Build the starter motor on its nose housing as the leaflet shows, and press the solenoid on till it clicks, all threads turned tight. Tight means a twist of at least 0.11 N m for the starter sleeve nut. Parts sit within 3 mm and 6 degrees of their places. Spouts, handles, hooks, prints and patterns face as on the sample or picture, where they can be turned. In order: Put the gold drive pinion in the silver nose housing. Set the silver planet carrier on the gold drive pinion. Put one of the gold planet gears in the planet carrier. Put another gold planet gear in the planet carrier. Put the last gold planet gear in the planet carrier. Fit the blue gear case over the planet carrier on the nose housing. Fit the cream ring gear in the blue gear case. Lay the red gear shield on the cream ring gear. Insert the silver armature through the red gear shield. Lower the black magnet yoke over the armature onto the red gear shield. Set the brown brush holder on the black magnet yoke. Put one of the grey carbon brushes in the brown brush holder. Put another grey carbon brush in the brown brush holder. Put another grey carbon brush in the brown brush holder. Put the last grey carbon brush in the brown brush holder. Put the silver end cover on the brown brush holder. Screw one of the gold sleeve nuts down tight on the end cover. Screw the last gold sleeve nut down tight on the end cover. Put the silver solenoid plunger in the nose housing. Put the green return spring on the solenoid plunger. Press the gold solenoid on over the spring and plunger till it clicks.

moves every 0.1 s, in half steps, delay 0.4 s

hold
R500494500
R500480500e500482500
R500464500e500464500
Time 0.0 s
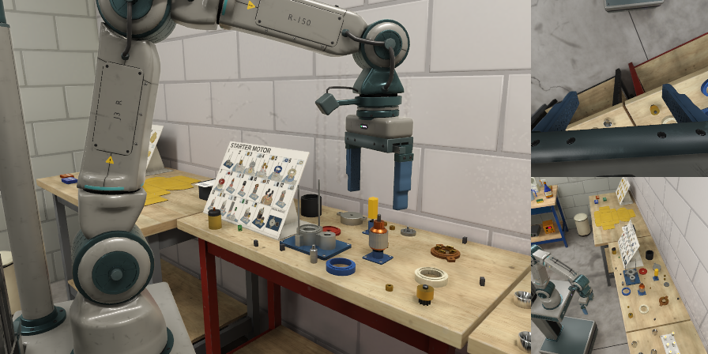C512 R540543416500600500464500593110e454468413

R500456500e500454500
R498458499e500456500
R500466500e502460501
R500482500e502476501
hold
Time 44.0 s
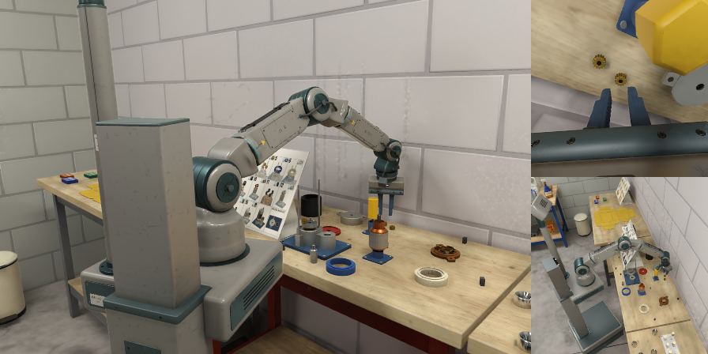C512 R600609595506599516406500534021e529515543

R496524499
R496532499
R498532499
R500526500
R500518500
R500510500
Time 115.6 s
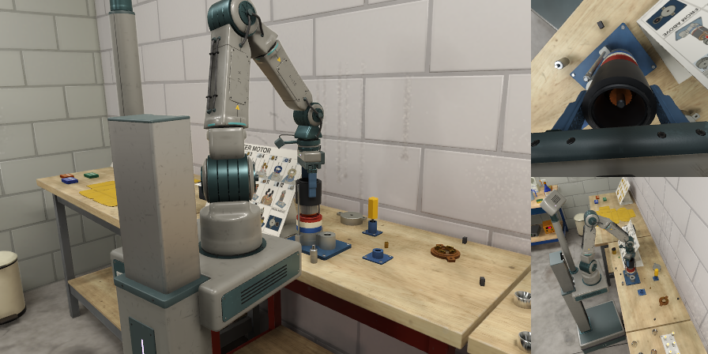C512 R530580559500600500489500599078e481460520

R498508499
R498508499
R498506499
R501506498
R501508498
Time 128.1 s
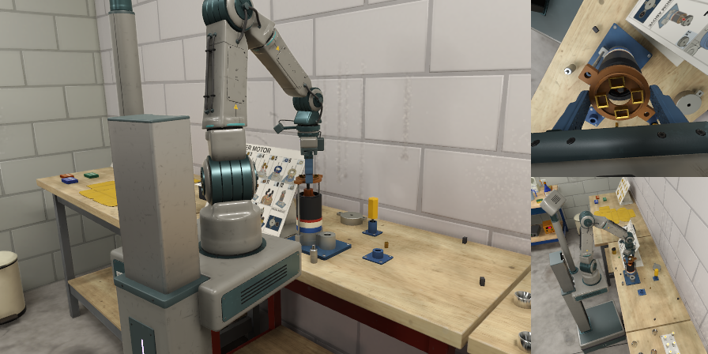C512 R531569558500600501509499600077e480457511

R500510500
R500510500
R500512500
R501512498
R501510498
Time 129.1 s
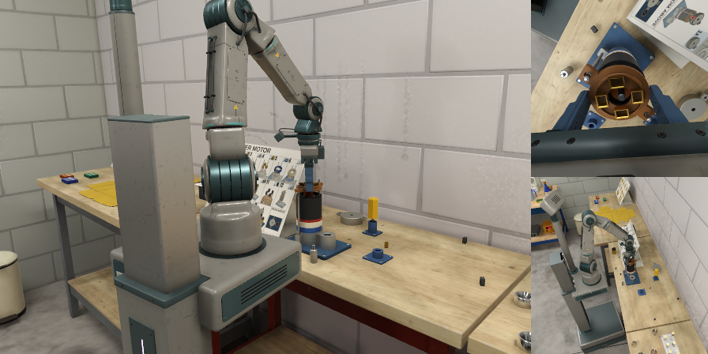C512 R531576559500600501510499600077e480459517

R500512500
R500510500
R501510498
R501510498
R500508500
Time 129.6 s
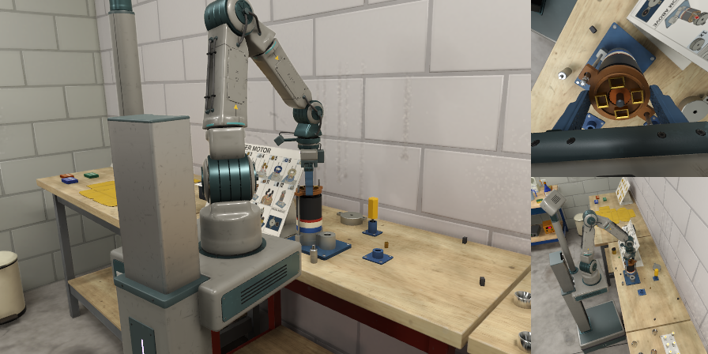C512 R531579559500600501510499600077e480460519

R500500500
hold
hold
hold
hold
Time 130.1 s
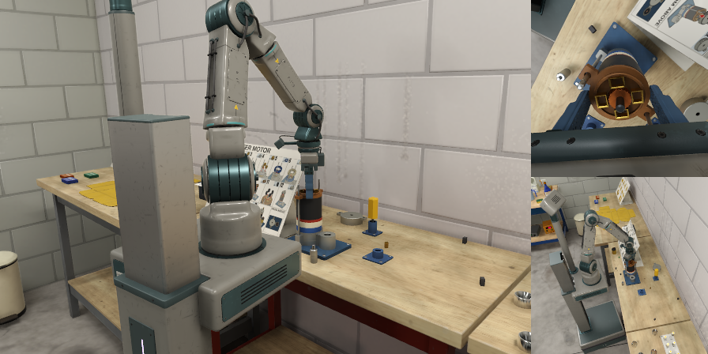C512 R531580559500600501509499600077e480460521

hold
R500500500500500500510
R500500500500500500508
hold
hold
hold
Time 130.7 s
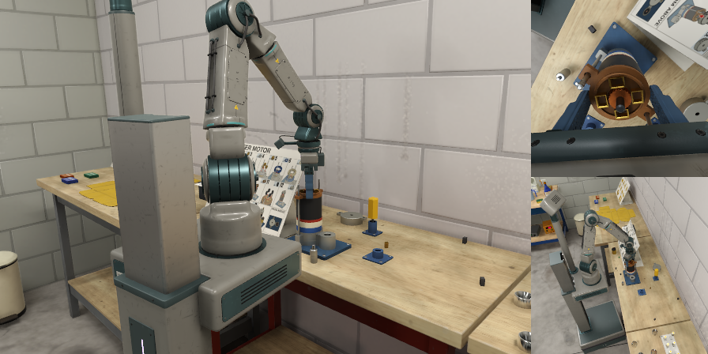C512 R531580559500600501509499600087e480460521

hold
R500488500
R498470499
R496444499
R492426499499498502500
R478426501499490504500
R462442500501484504500
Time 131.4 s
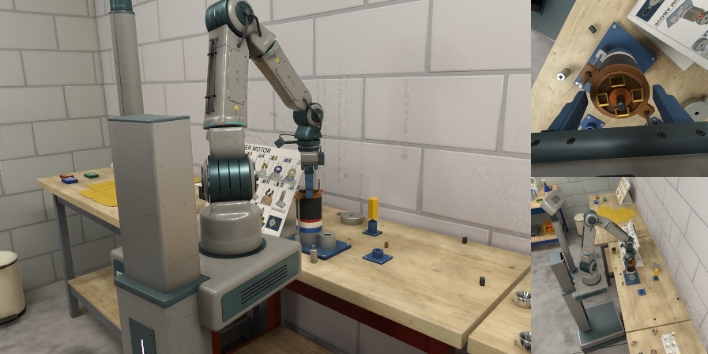C512 R530576559500600501509499600085e480459518

R439472500500474506500
R422500499499468510500
R415530501498466512500
R415552501496464511500
R418568499497466509500
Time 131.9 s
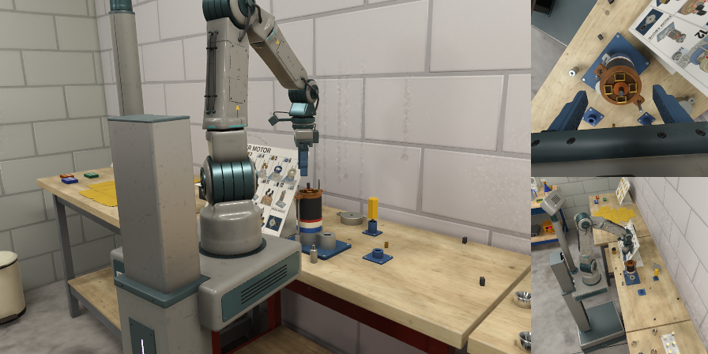C512 R522562558497600501498499600085e481455498

R422580499497468509500
R433588498497472509500
R445594500497476508500
R458596500498482506500
R467596497499486504500e480540603
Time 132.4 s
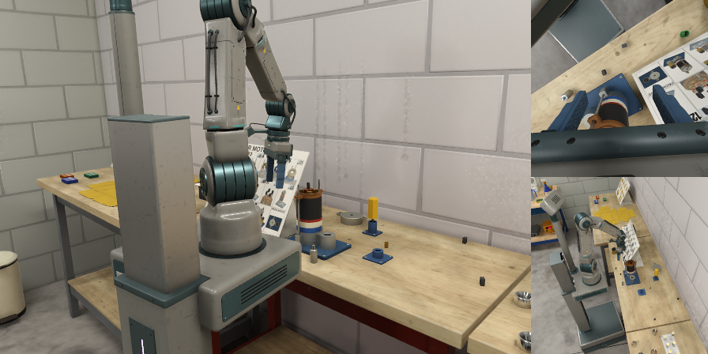C512 R500576558488599496467500594085e477456506

R480584497499492502500
R490568499499496502500
R496546499
R500528500
R500512500
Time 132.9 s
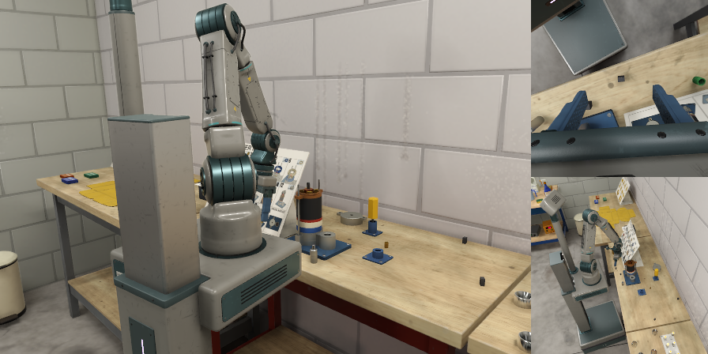C512 R490601558485598491452501588085e471466533

hold
hold
hold
R500500500
R500504500500500500460
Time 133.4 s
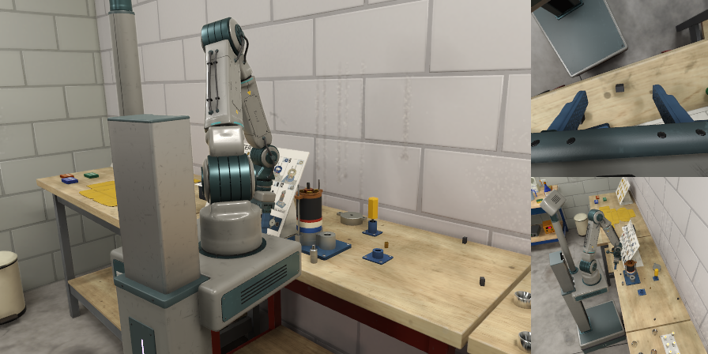C512 R489608558484598491452500588085e473470540

R500508500500500500460
R500516500500498500460
R500526500
R502532501
R502530501
R500522500
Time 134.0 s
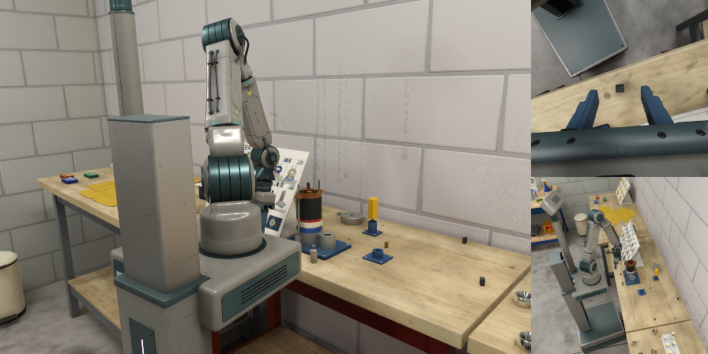C512 R489610558484598491452500588030e474471542

R500514500
R500506500
hold
hold
R500500500502500501470
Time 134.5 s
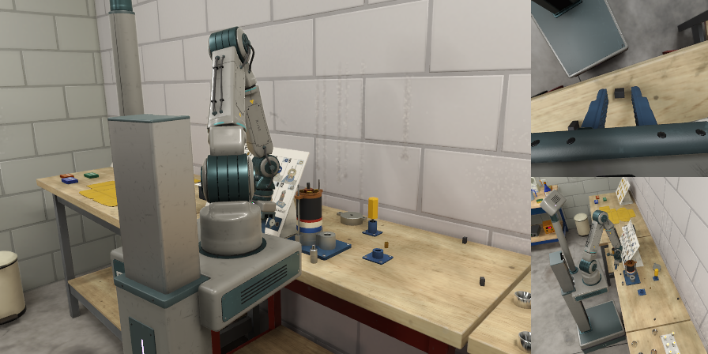C512 R489616558484598491451500587030e477475548

hold
hold
hold
R500492500
R500480500
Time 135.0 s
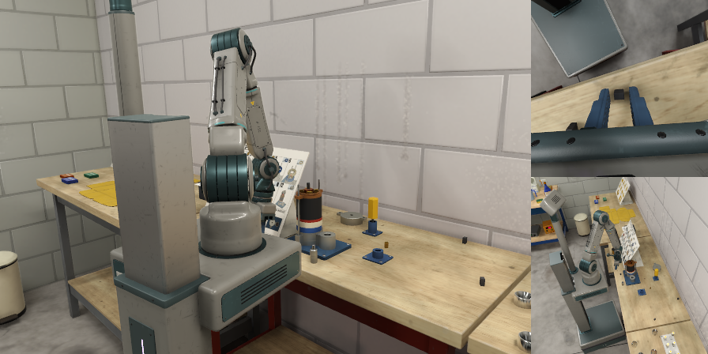C512 R489617558484598492451499587012e478475548

R503458499500498500500
R508434501498494499500
R520414503500486500500
R532402505500476500500
R545404505498470499500
R553414505498464499500e504474438
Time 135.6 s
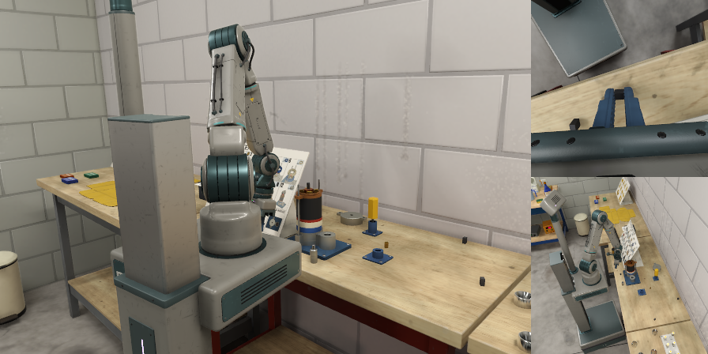C512 R490608559484598491450500586012e475470540

R554426508498462499500
R554434508498460499500
R557440507498460499500
R556446509500462500500
R554452508500462500500
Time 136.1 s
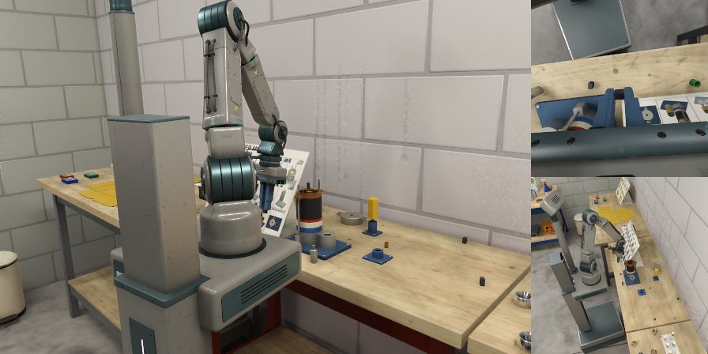C512 R501585560487598487428500569012e475461521

R552456507500462500500
R552462507500462500500
R554468508498462499500
R552478507498462499500
R546488507500466500500
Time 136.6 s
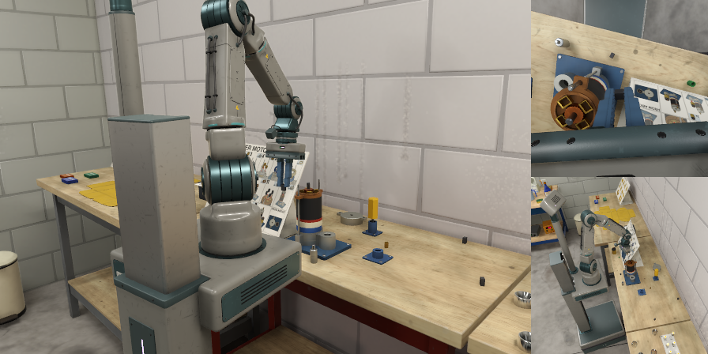C512 R516571562493598484408500540012e478459516

R539504505501474498500
R528520505501482498500
R516530503500488500500
R506528502
R501518498
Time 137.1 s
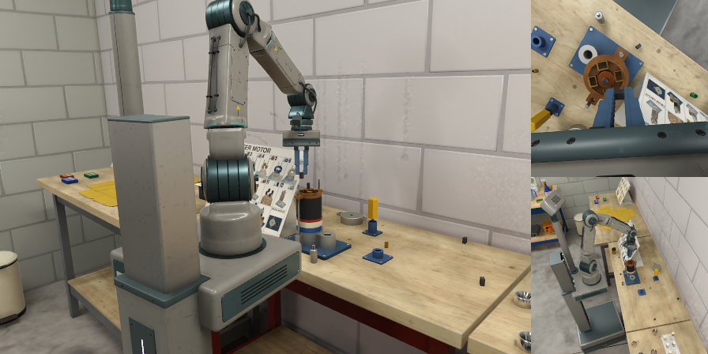C512 R529566564498598482400500509012e481460519

R500508500
R500502500
hold
hold
R500502500
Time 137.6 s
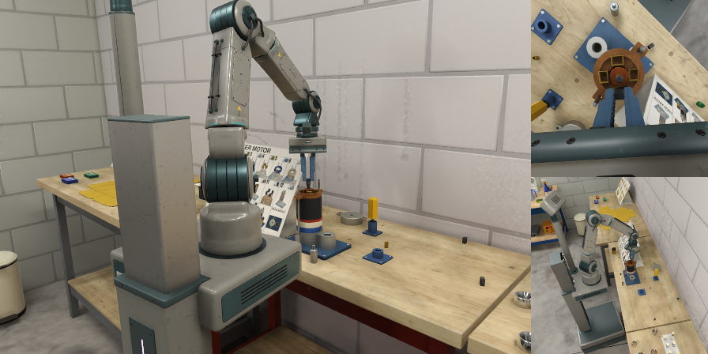C512 R531572564499598482400500504012e482462524

R500506500
R500510500
R500512500
R500512500
R500512500
R500510500
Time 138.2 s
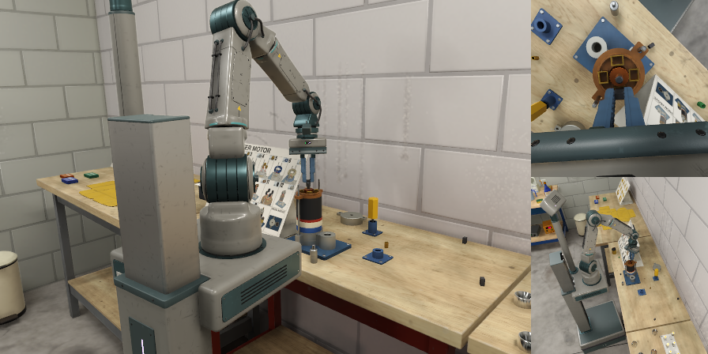C512 R531573564499598482400500504012e482462525

R500512500
R500512500
hold
hold
R500500500
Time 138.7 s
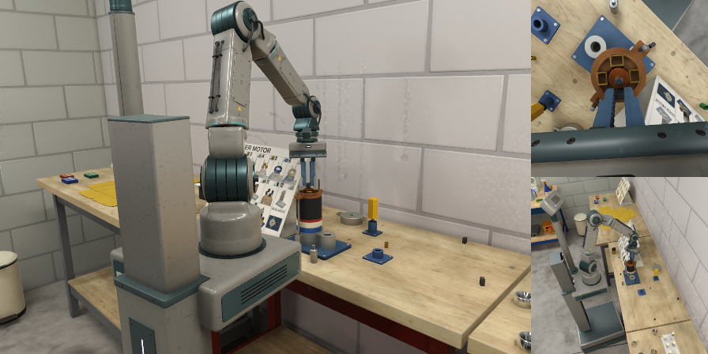C512 R531575564500598482400500504012e482463527

hold
hold
hold
R500500500500500500510
R500500500500500500506
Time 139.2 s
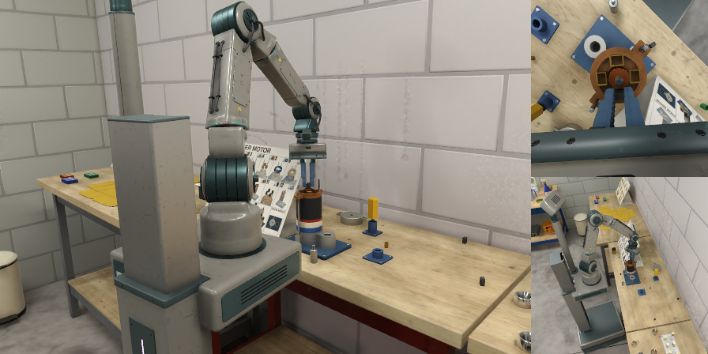C512 R531576564500598482400500504012e482463527

hold
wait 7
R500490500500500500504
R500478500
R501456498
R501440498
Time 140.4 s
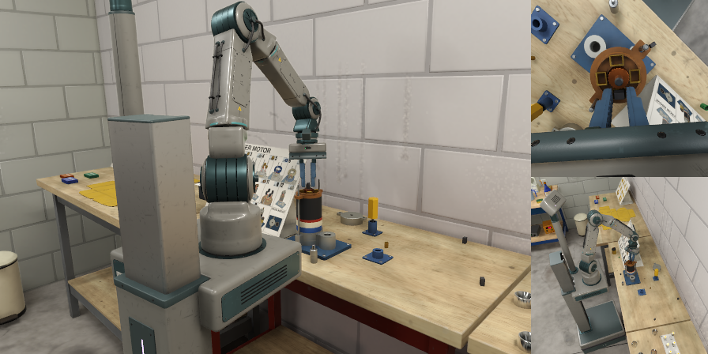C512 R531576564500598482400500504018e482463527

R511442498502500501500
R526456498504504499500
R554480495507512498500
R582504490509516499500
R597522489513518500500
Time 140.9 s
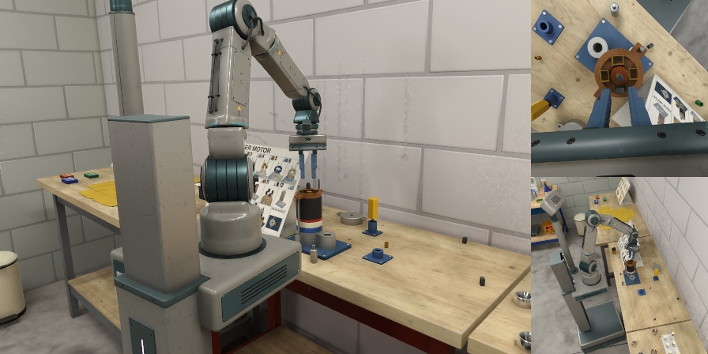C512 R531566564500598482400500504022e482460519

R603530489513520498500
R601536488514520496500
R601538488514520496500e554530546
R601542488514520496500
R601542488512520496500
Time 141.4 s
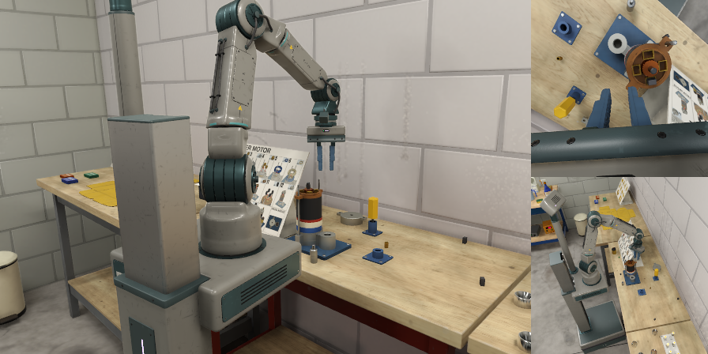C512 R549564562498600491401500516022e490463525

R601544488513520494500
R601544488513520494500
R599544487513520494500
R599544489513520494500
R599546489513520494500
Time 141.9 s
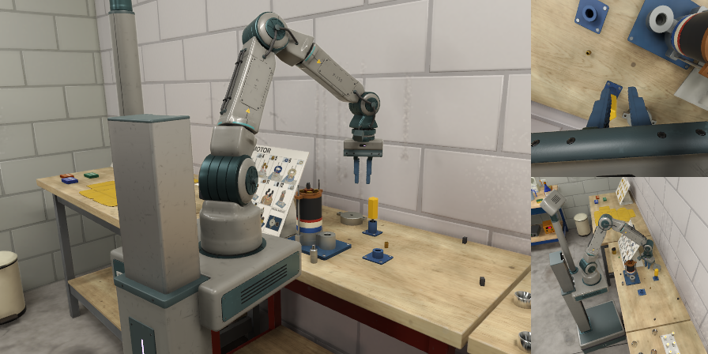C512 R576575559501600502406500534022e507472535

R599546489511518491500e570554505
R599546487511518491500e569556502
R599546489511520491500e569558496
R599546487511520491500e568560492
R599546487511520491500
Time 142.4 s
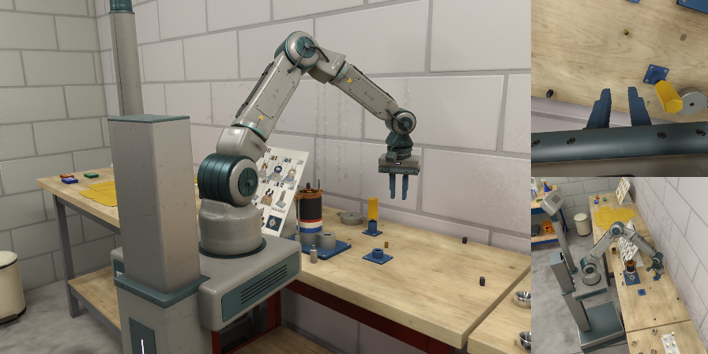C512 R603587556507599513414500551022e527485537

R596546491511518491500
R592544491510518491500
R579536491507516492500
R561528493506512494500
R541518497504508495500
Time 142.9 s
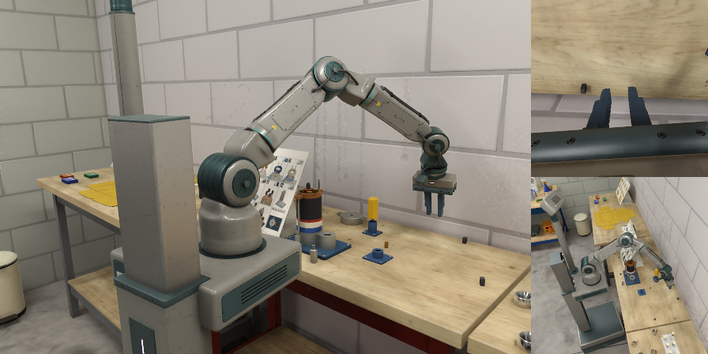C512 R632601552518596521425500566022e545502535

R526510498503504497500
R510504501
R503502499501502498500
hold
R499498502
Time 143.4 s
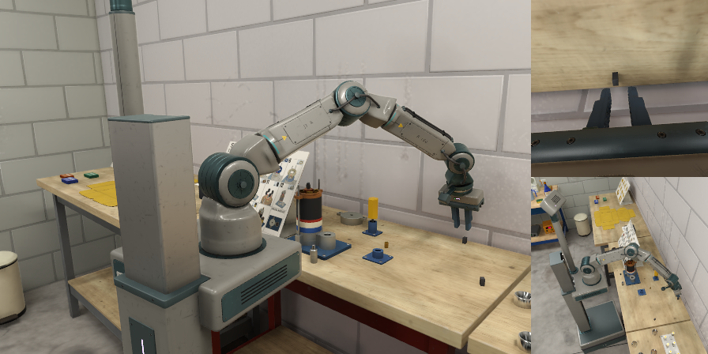C512 R647607550524594523432500573022e554514532

hold
hold
R500502500
R500506500
R500510500
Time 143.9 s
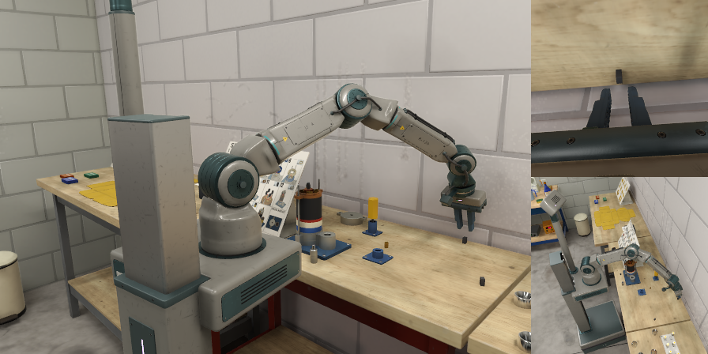C512 R647608550526594523433500574022e554514532

R502512501
R502512501
R500512500500502500500
R500512500
R499512502
R500512500
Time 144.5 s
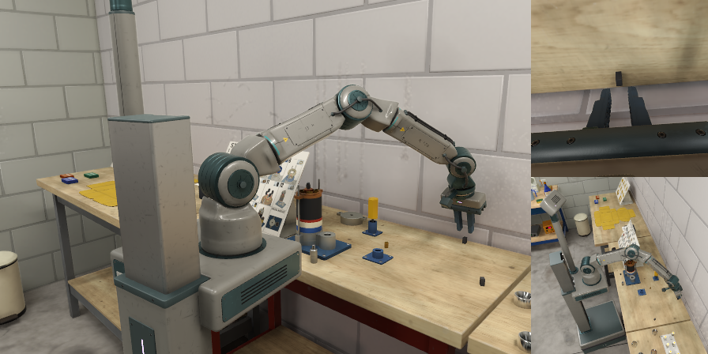C512 R648610550526594523433500574022e555516532

R500512500
R500510500
R500510500
R500510500
R500508500
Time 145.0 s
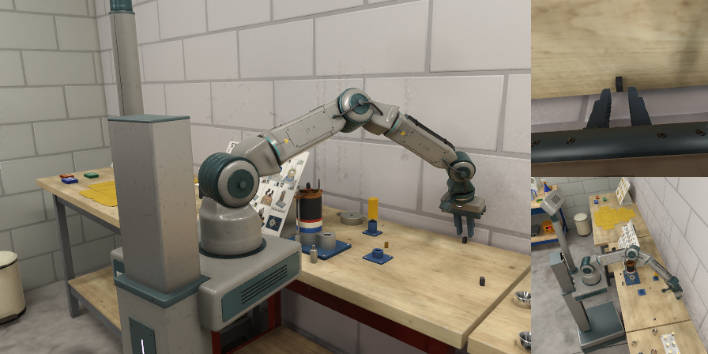C512 R648613550526594523433500574022e555517532

hold
hold
hold
R500500500500500500478
hold
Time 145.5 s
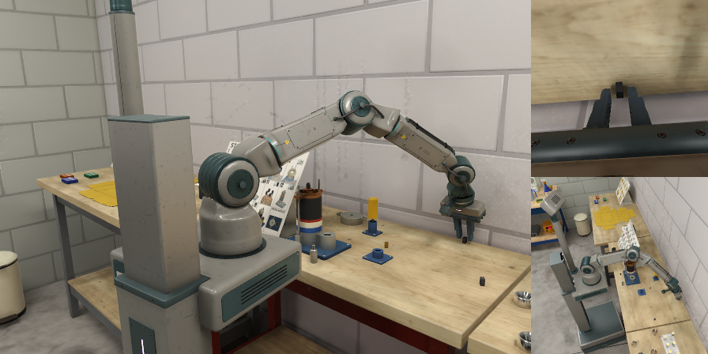C512 R648616550526594523433500574022e556519532

hold
hold
R500494500
R500482500
R489462501500498500500e485474507
R468440502500494500500
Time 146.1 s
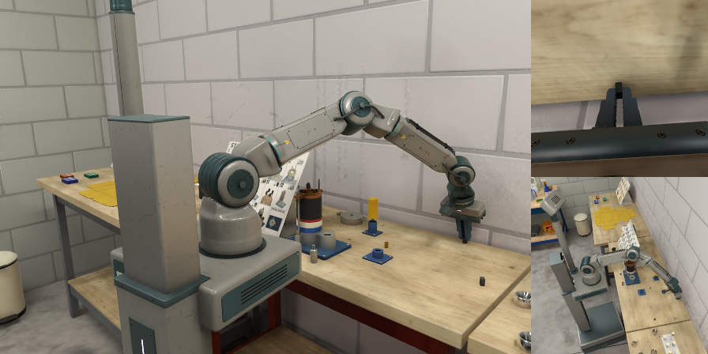C512 R648616550526594523433500574008e556519532

R443428506500488500500
R422430507500484500500
R408436509499480502500
R402442509499478502500
R398444508499478502500
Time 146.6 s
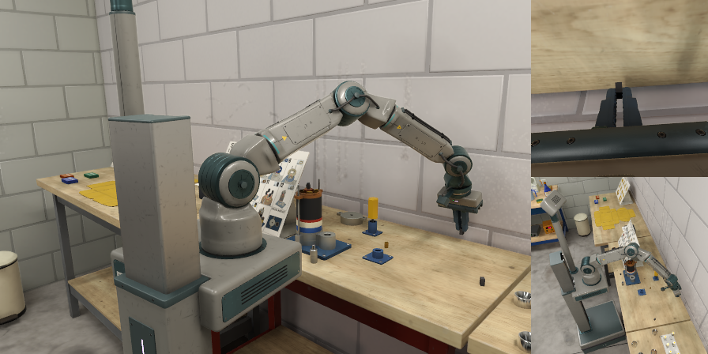C512 R642604551525594524430501571008e550507532

R396448507499478502500
R396450509499478502500e428428482
R393454510499478502500e426434481
R394454508500478500500e424438474
R394456508500478500500
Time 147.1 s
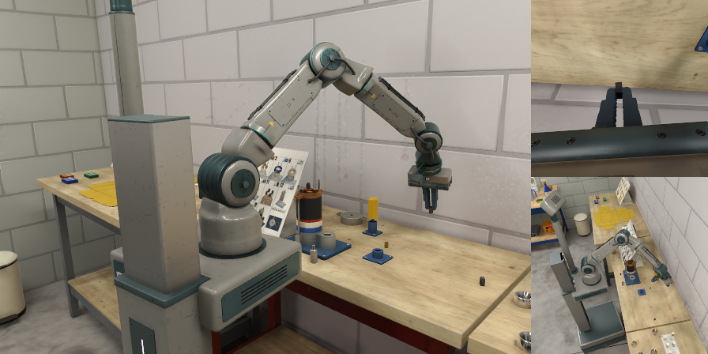C512 R616589553520594528418500557008e532484528

R394458508499478502500
R391460509499476502500
R391460509499476502500
R390462507500476500500
R390466507500478500500
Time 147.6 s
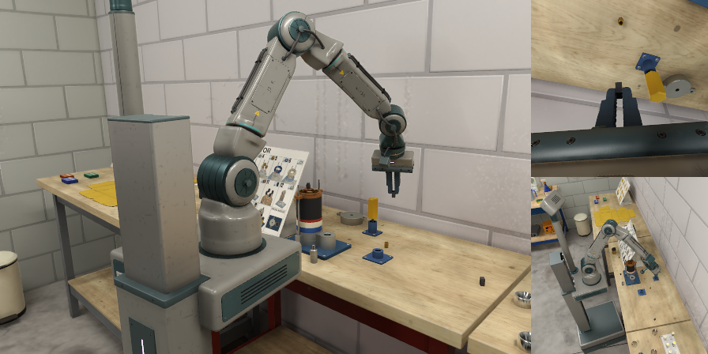C512 R588577555514594532408501540008e512468521

R389468509499478502500
R391474509499476502500
R393482510499476502500
R404496508499480502500
R428514505500486500500
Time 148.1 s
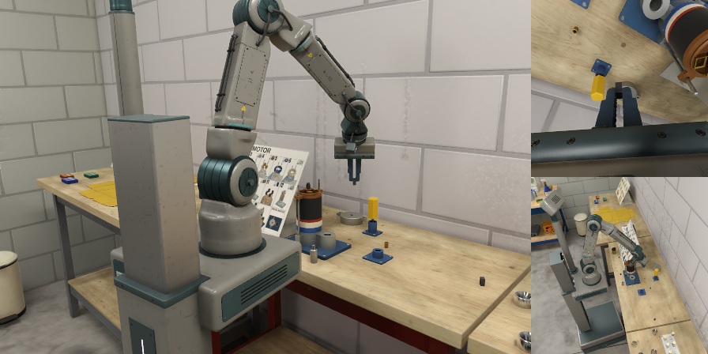C512 R555567557506594534402501517008e493458506

R457526502500490500500
R480526502
R496520501
R500510500
hold
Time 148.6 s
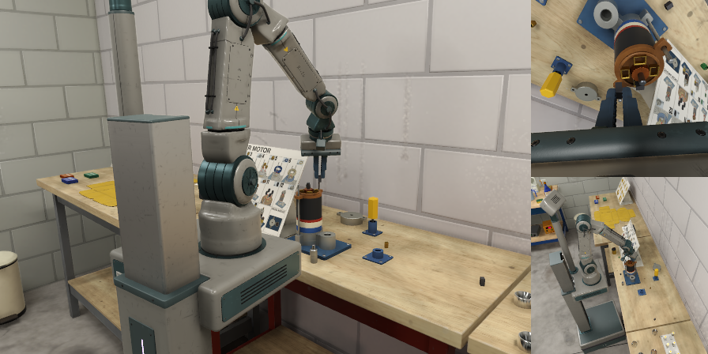C512 R536569559501594534400500503008e485455497

hold
R500502500
R500506500
R500510500
R500512500
R500512500
